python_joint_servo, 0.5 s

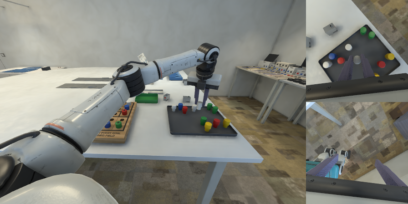R joints 2 139 25 95 -36 104 -158, 328 -339 275, 0 0 -100, 0 -100 0, 128. L joints 103 26 -87 54 -98 88 40, 682 256 98, 34 7 -94, 21 -98 0, 26. Torso joints 378. Base. Head 45 28. Camera 135 64 375, 63 62 -46, 70 -71 0
right.servo_j([0.042, 2.432, 0.431, 1.651, -0.633, 1.822, -2.752])
right.gripper.move(0.128)
left.servo_j([1.798, 0.456, -1.522, 0.940, -1.717, 1.538, 0.691])
left.gripper.move(0.026)
torso.move(0.378)
base.move(0.000, 0.000, 0.000)
head.move(0.779, 0.483)

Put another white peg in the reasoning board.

right.servo_j([0.043, 2.432, 0.431, 1.651, -0.633, 1.822, -2.752])
left.servo_j([1.858, 0.890, -1.497, 1.457, -1.701, 1.667, 0.883])
left.gripper.move(0.017)
